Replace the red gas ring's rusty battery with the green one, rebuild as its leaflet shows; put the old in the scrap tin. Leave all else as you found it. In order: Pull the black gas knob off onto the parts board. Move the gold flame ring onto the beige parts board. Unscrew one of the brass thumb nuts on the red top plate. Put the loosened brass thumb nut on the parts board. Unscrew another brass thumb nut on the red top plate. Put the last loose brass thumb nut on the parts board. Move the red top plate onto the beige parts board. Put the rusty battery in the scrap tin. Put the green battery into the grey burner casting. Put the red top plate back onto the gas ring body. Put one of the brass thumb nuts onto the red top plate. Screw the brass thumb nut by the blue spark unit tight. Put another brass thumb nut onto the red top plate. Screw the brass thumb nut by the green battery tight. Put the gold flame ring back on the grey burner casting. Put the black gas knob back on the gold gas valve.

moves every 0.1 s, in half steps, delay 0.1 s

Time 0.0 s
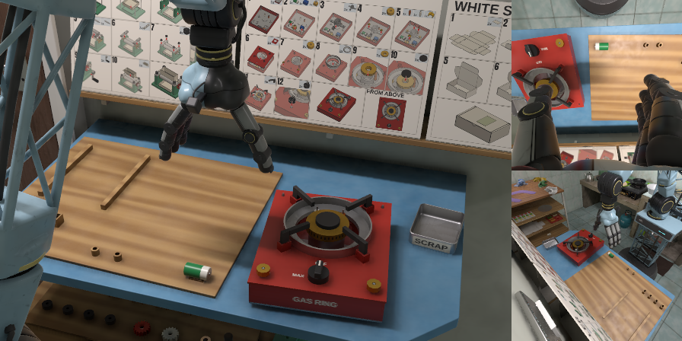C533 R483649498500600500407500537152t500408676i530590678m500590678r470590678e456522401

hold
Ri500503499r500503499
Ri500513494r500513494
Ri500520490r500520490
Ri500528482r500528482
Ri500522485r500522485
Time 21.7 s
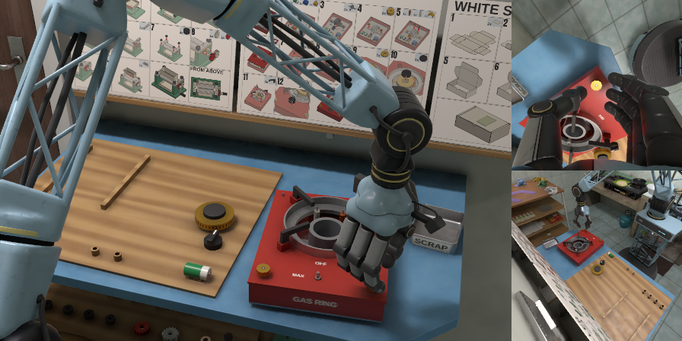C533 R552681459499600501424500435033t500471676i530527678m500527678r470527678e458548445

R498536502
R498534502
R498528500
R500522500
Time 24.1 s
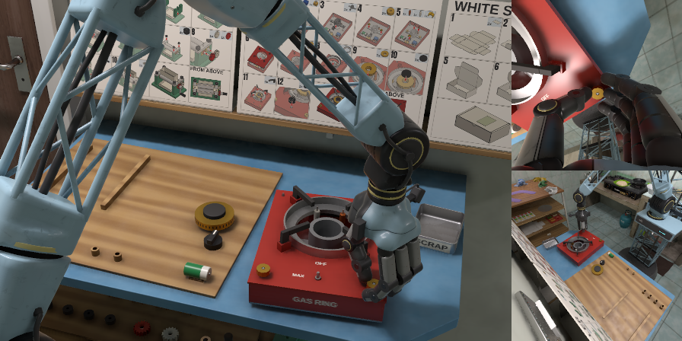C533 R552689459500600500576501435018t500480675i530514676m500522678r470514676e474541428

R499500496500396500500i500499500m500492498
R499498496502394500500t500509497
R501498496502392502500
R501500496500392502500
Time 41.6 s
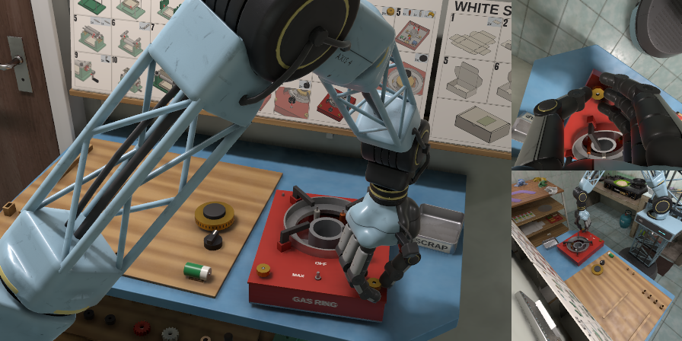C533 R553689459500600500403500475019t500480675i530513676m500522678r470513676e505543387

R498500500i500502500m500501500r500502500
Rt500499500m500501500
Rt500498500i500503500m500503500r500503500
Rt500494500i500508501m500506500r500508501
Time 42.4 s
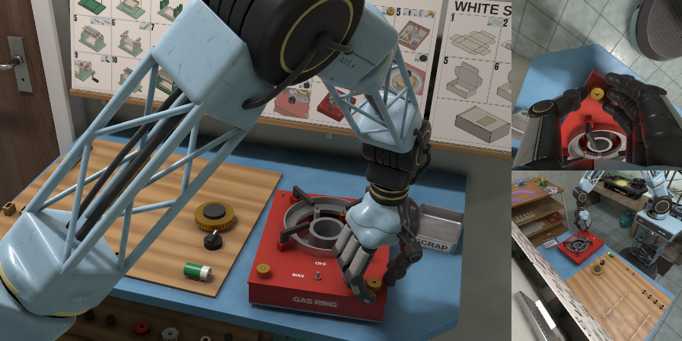C533 R553689459499600500401499484034t500471675i530524677m500528678r470525677e503542389

R498498498498606500500
R500500498500606500500
R500498498500608500500
R498498500498608500500
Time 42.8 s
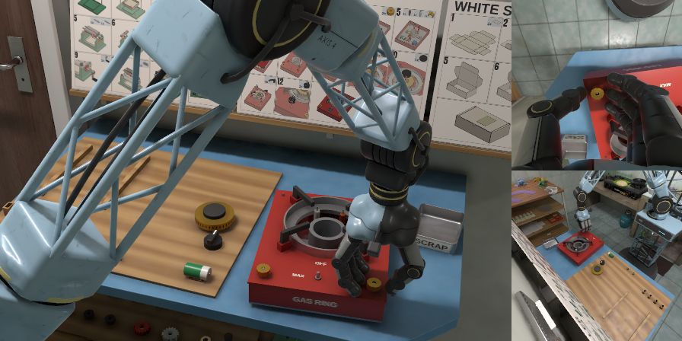C533 R553689459500600501412499547033t500471675i530526678m500527678r470527678e498540395

R500498500498606500500
R500500500498606500500
R498498498498606500500
R498500500498604500500
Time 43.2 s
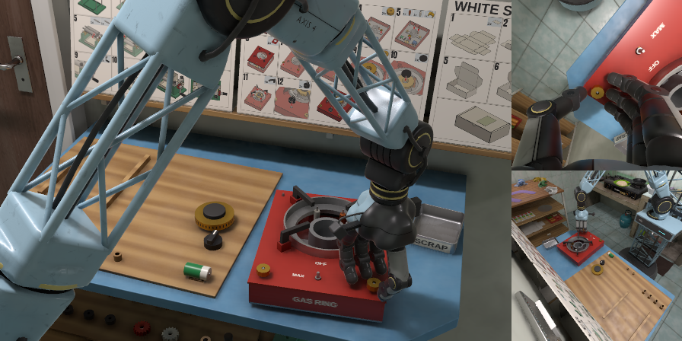C533 R552689459499600500468499595033t500471675i530526678m500527678r470527678e492539402

R500500500498602498500
R500500500500602498500
R498500500500602500500
R498500500500602500500
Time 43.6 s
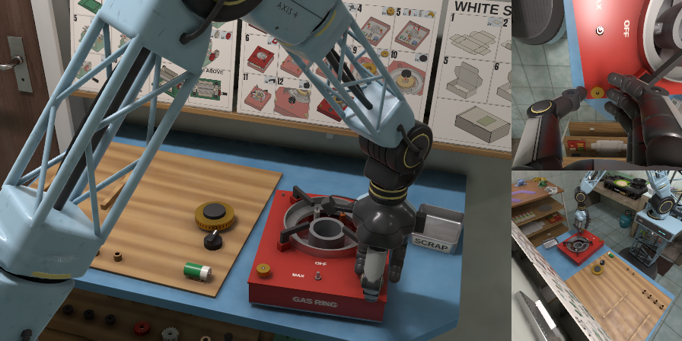C533 R552688459500600500540500592033t500471675i530526678m500527678r470527678e487538410

R500502500498602500500
R500502500498602500500
R500500500498602500500
R500500500498602498500
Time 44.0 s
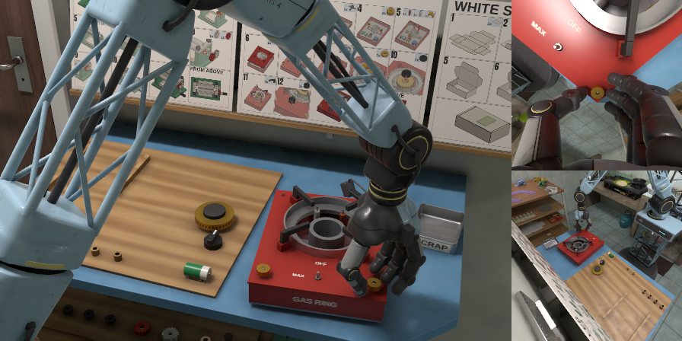C533 R552689459499600501594501533033t500471675i530526678m500527678r470527678e481539418

R498500502498602498500
R498502500500602500500
R500502500500602500500
R502500500498602500500
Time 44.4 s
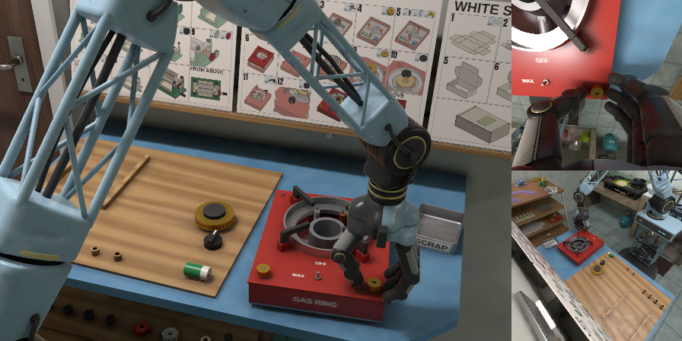C533 R552689459499600501596501471033t500471675i530526678m500527678r470527678e476540424

R500500502498602498500
R500500500498602498500
R500502498498602500500
R500500500500602500500
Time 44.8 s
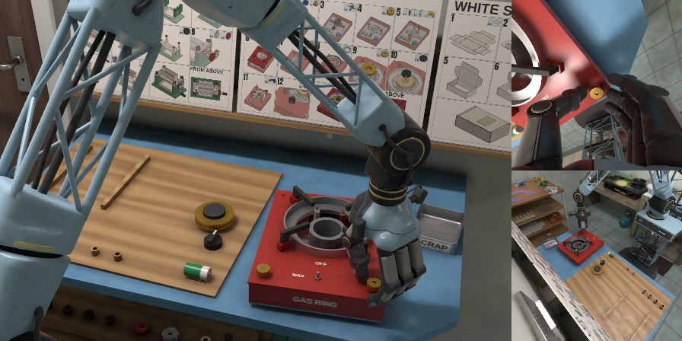C533 R552689459500600500552500415033t500471675i530526678m500527678r470527678e471543432

R502502500500602498500
R500500500498602498500e475520538
R500500502498602500500t500501500i500499500m500498500r500499500
R502500500498604500500t500504500i500496500m500495500r500496500
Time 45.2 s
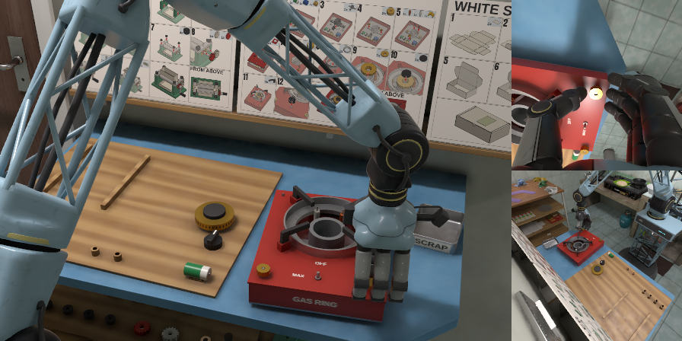C533 R552689459500600501483500402033t500471675i530526678m500527678r470527678e466546440

R500502498498600500500
R500502500500570500500t500504500i500496500m500495500r500496500
R500500500500530500500t500504500i500496500m500495500r500496500
Rt500504500i500496500r500496500
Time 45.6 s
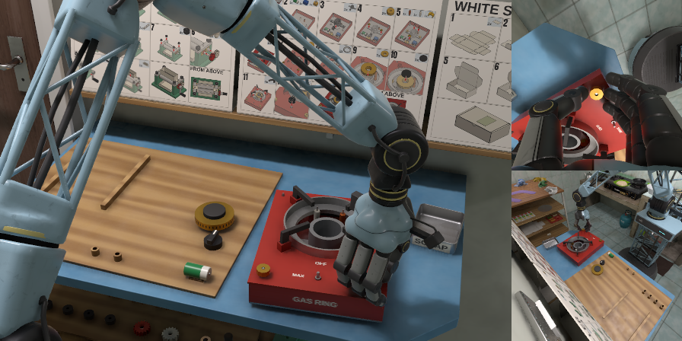C533 R552689459499600500426500432025t500474675i530523678m500522678r470523678e461551447

R500500500500496500500t500504501m500501500
R500500500500466500500t500501500i500501500m500498499r500501500
R500500500500428500500t500504498i500499499m500495498r500499499
R500500500500404500500t500508496i500497499m500493498r500497499
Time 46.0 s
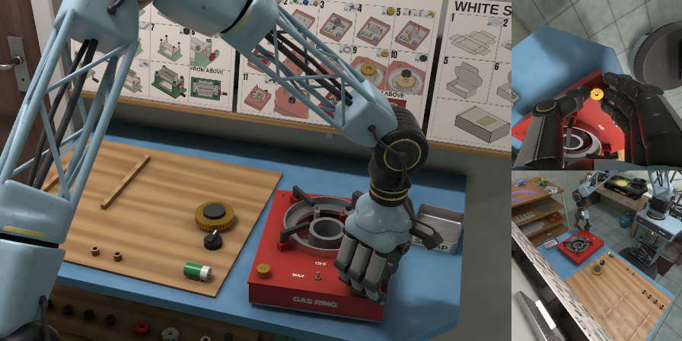C533 R552689459499600500430500429022t500476676i530519678m500522678r470520678e461550447

R498500500502398500500t500510496i500496499r500496499
R498498500502396500500i500496499m500493498r500496499
R498498498502396500500r500497499
R498498498500398500500m500492498
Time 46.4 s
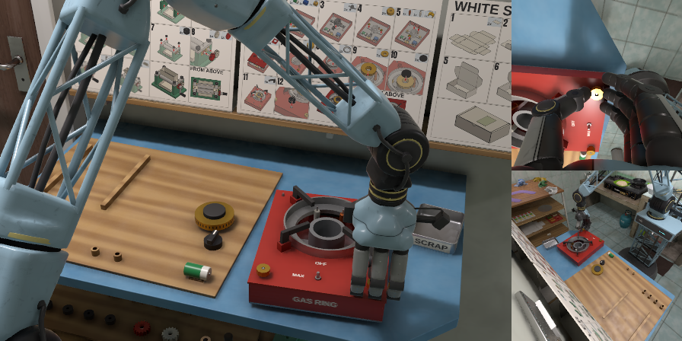C533 R552689459500600500492500400019t500478675i530517677m500520678r470517677e467546439

R498498498500398502500
R498498498502398502500
R500498498502396502500i500499500r500499500
R497498496502398500500
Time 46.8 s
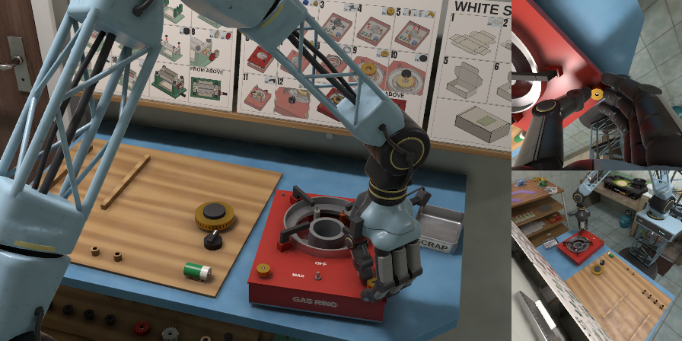C533 R552689459500600500560500420018t500479675i530515676m500520678r470515676e472542431

R500500498500398500500t500509497
R499498496502398502500
R499498496502396502500m500491497
R499498496502398502500
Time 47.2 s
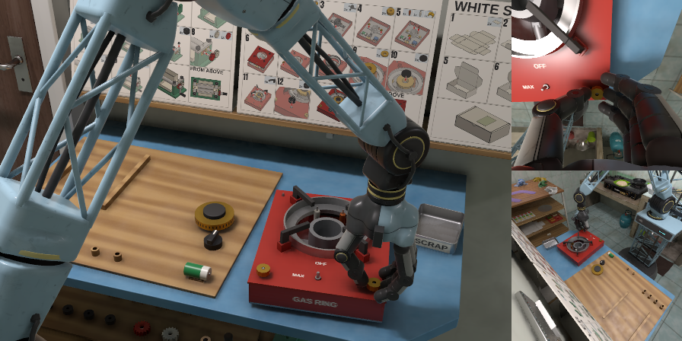C533 R552689459500600500598500481018t500479675i530515676m500521678r470514676e477540423

R500500498500398500500
R502500498500396500500i500499500m500490497r500499500
R502498498500394502500t500508498
R502498498500394502500
